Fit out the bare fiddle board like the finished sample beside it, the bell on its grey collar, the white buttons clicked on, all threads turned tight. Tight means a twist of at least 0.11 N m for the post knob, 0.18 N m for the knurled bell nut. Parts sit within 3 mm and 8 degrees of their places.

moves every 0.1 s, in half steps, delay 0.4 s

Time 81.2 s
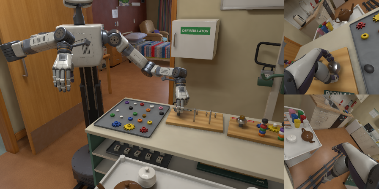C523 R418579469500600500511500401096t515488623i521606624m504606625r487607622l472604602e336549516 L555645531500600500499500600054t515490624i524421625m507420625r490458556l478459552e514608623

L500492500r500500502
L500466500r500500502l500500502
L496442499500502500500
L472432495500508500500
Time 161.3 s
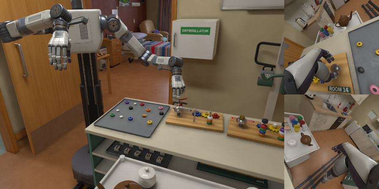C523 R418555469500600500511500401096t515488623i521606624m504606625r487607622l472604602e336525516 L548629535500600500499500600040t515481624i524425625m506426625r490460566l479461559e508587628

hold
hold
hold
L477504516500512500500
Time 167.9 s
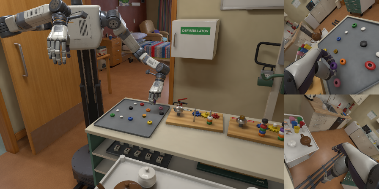C523 R418550469500600500511500401096t515488623i521606624m504606625r487607622l472604602e336520516 L518644556500600500547501588021t515471624i524434625m506436625r490458556l478458550e495584647

R500510500e500508500 L500498500e499510499
R499516499e500516500 Le501516501
R499522499e500524500 Le504520504
R500526500e500528500 Le509520505
R500534500e500534500 Le509524505
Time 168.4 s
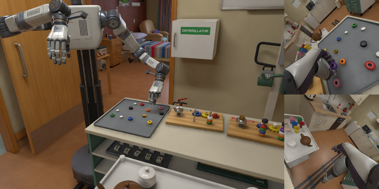C523 R418550469500600500511500401096t515488623i521606624m504606625r487607622l472604602e336520516 L518644556500600499548501588021t515471624i524434625m506436625r490458556l478458550e495584647

R500536500e500536500 Le509528505
R500540500e500540500 Le510532504
R500542500e500544500 L500498500e512534505
R500544500e500546500 Le513534504
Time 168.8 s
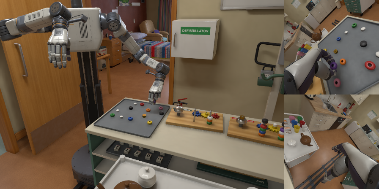C523 R418554469500600500511500401096t515488623i521606624m504606625r487607622l472604602e336524516 L518644556500600499548501588021t515471624i524434625m506436625r490458556l478458550e496588648

R500544500e500544500 L500498500501500501500e513532504
R500544500e500542500 Le513532504
R500544500e500542500 L500500500e511532502
R500540500e500540500 Le511532502
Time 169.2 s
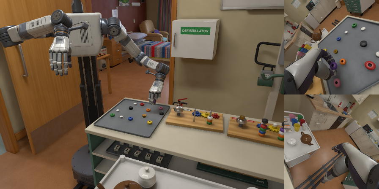C523 R418562469500600500511500401096t515488623i521606624m504606625r487607622l472604602e336532516 L518644556500600499548501588021t515471624i524434625m506436625r490458556l478458550e498594649

R500536500e500538500 Le510528501
R500530500e500532500 L500502500e510524501
R500524500e500526500 Le507520501
R500520500e500520500
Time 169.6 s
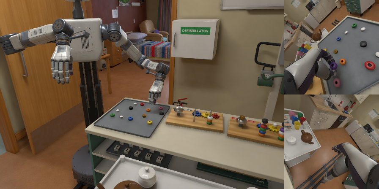C523 R418572469500600500511500401096t515488623i521606624m504606625r487607622l472604602e336541516 L518644556500600500548500588021t515471624i524434625m506436625r490458556l478458550e500600650

R500514500
Re500506500 Le503506500
hold
hold
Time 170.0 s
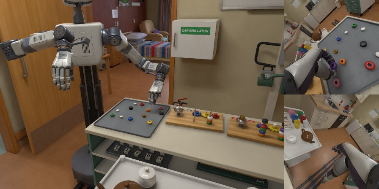C523 R418578469500600500510500401096t515488623i521606624m504606625r487607622l472604602e336548516 L518644556500600500548500588021t515471624i524434625m506436625r490458556l478458550e502606650

hold
hold
L510476493500496500500
L523454484500490500500
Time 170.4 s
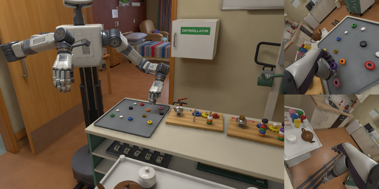C523 R418580469500600500511500401096t515488623i521606624m504606625r487607622l472604602e336550516 L518644556500600500548500588021t515471624i524434625m506436625r490458556l478458550e503607650

L551452463500480500500
L573468448500470500500
L588476437500464500500
L591480437501462499500
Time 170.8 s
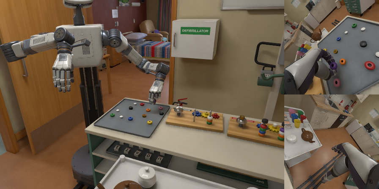C523 R418580469500600500510500401096t515488623i521606624m504606625r487607622l472604602e336550516 L518642556499600500547500588021t515471624i524434625m506436625r490458556l478458550e503607650

L590480439501462499500
L591480437499462499500
L590480436499462499500
L591480437499460499500t502489497i500505499m499505498r499499500
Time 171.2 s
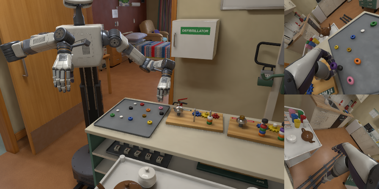C523 R418580469500600500510500401096t515488623i521606624m504606625r487607622l472604602e336550516 L532634546499600500529500596021t515471624i524434625m506436625r490458556l478458550e511605641

L591480437500460497500
L591482437500462497500
L590480436500462497500
L591480434499462499500
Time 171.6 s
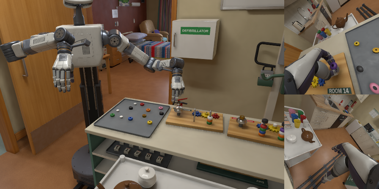C523 R418580469500600500510500401096t515488623i521606624m504606625r487607622l472604602e336550516 L550630534499600500503500600021t515471624i524434625m506436625r490458556l478458550e519601628

L591480434500462500500
L590482436500462500500
L583490440500462497500t500490497
L572504446500466497500
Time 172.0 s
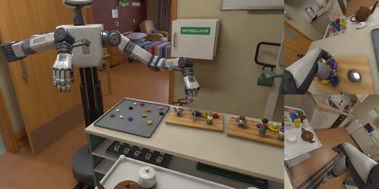C523 R418580469500600500510500401096t515488623i521606624m504606625r487607622l472604602e336550516 L569626521500600500476500597021t516471624i524434625m506436625r489457556l478458550e525595614

L547526464500480497500
L522542479
L505540494
L501522499
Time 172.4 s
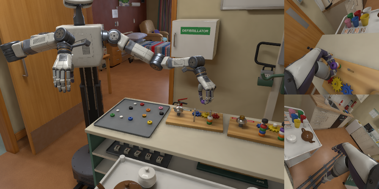C523 R418580469500600500510500401096t515488623i521606624m504606625r487607622l472604602e336550516 L587622508499600500451499587021t516471624i524434625m506436625r489457556l478458550e528587594

L500506500
L499502499
hold
hold
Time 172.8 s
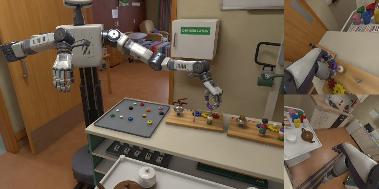C523 R418580469500600500511500401096t515488623i521606624m504606625r487607622l472604602e336550516 L593629504500600500443500582021t515471624i524434625m506436625r489457556l478458550e526584584

hold
L503502503
L504502504
hold
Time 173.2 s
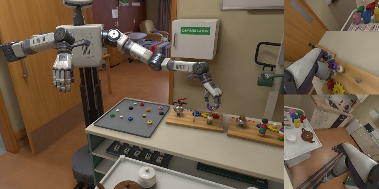C523 R418580469500600500511500401096t515488623i521606624m504606625r487607622l472604602e336550516 L593630504500600500444500583021t515471624i524434625m506436625r489457556l478458550e525585584

L503502500t500491498i499507499
L501504499
L500506500
L500506500
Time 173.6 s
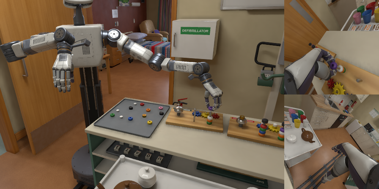C523 R418580469500600500511500401096t515488623i521606624m504606625r487607622l472604602e336550516 L594630504500600500444500583021t515471624i524434625m506436625r489457556l478458550e526585584

L500508500
L500508500
L500506500
hold
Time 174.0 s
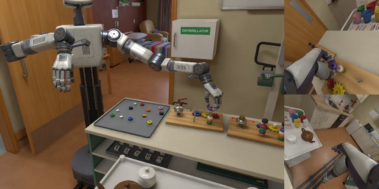C523 R418580469500600500510500401096t515488623i521606624m504606625r487607622l472604602e336550516 L594631504500600500444500583021t515471624i524435626m505436625r489457556l478458550e525585584

hold
hold
L500526500
L500548500
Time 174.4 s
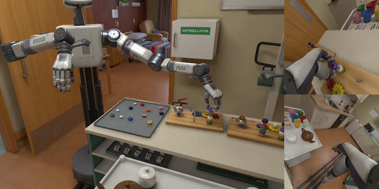C523 R418580469500600500510500401096t515488623i521606624m504606625r487607622l472604602e336550516 L594632504500600500444500583021t515471624i524435626m505436625r489457556l478458550e525585584

L499550499
L500530500
L500514500t500489497i498506498m501503499
hold
hold
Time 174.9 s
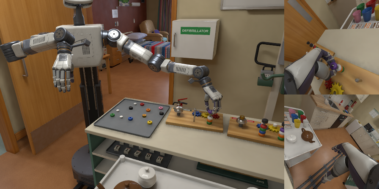C523 R417580469500600500510500401096t515488623i521606624m504606625r487607622l472604602e336550516 L594637504500600500444500583021t515471624i524435626m505436625r489457556l478458550e524586583

hold
hold
Lt501495499i500503499m500502499
Lt501500500i500500501m500501500
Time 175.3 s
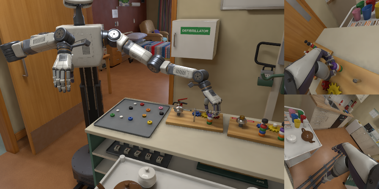C523 R418580469500600500511500401096t515488623i521606624m504606625r487607622l472604602e336550516 L594641504500600500444500583021t514471624i524434625m506436625r489457556l478458550e523587582

Lt500502500i500498500m500498500
Lt500504500i500496500m500496500
L500500500t500508500i500491499m500490500r500501502l500501501
Lt500508500i500493500r500500504l501502505
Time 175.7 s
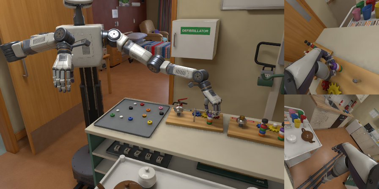C523 R418580469500600500511500401096t515488623i521606624m504606625r487607622l472604602e336550516 L594641504500600500444500583021t514471624i524434625m506436625r489457556l478458550e523587582

Lt500505500r500501504l500501504
Lr500502506l501502504
Lr500502505l501501504
Lr500501504l501501504
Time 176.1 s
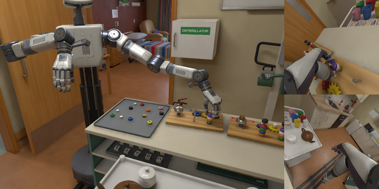C523 R418580469500600500511500401096t515488623i521606624m504606625r487607622l472604602e336550516 L594641504500600500444500583030t514476624i524430625m506431625r489457556l478458551e523587582

Ll500500503
L500498500r500500502l500500502
L500482500
L500456500
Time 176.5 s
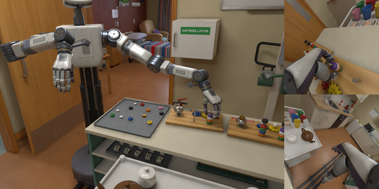C523 R418580469500600500510500401096t515488623i521606624m504606625r487607622l472604602e336550516 L594641504500600500444500583040t514481624i524425626m506425625r490459563l478461556e523587582

L497428503
L490412507
L471424519
L443456535
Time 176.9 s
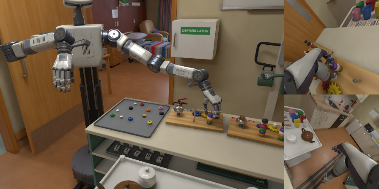C523 R418580469500600500511500401096t515488623i521606624m504606625r487607622l472604602e336550516 L594640504500600500444500583040t514481624i524425626m506425625r490460566l478461559e524587582

L423492548
L416514553
L416524553
L414528551e476542579
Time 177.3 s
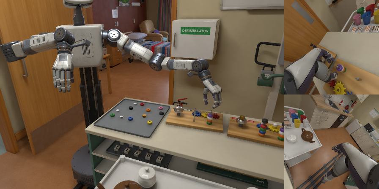C523 R418580469500600500511500401096t515488623i521606624m504606625r487607622l472604602e336550516 L592624505501600500443501582040t514481624i524425626m506425625r490460566l478461560e527586589

L424526547
L438522538
L460514526
hold
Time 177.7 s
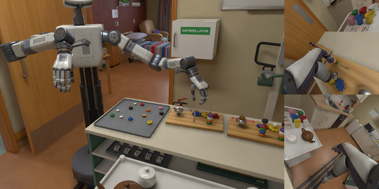C523 R418580469500600500511500401096t515488623i521606624m504606625r487607622l472604602e336550516 L575625515501600500444501583040t514481624i524425626m506425625r490460566l478461560e527593608

L497504503
L501502499
hold
L500500500
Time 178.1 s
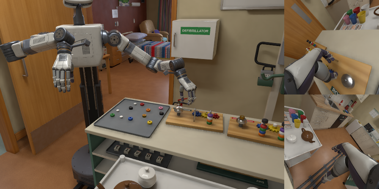C523 R417580469500600500511500401096t515488623i521606624m504606625r487607622l472604602e336549516 L562628523501600500444501583040t514481624i524425626m506425625r490460566l478461560e522599619

R500496500 L500502500
R500490500e500492500 Le497494500
R500484500e500484500 Le496488502
R500478500e500478500 Le493484502
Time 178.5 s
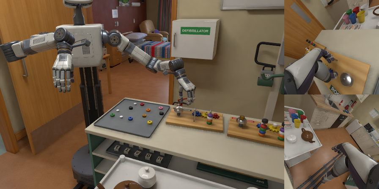C523 R418580469500600500510500401096t515488623i521606624m504606625r487607622l472604602e336549516 L562629523500600500444500583040t514481624i524425626m506425625r490460566l478461560e522599620

R499474501e500474500 L499502501e493482502
R500466500e500468500 L500502500500498500500e490478502
R500462500e500462500 Le489476500
R500460500e500458500 Le489474500
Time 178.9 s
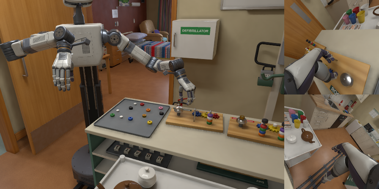C523 R418578469500600500511500401096t515488623i521606624m504606625r487607622l472604602e336548516 L562629523500600500444500583040t514481624i524425626m506425625r490460566l478461560e521598620

R500458500e500458500 Le489472500
R500456500e500456500 Le487470499
R500456500e500456500 Le487470499
R500458500e500456500 Le489470498
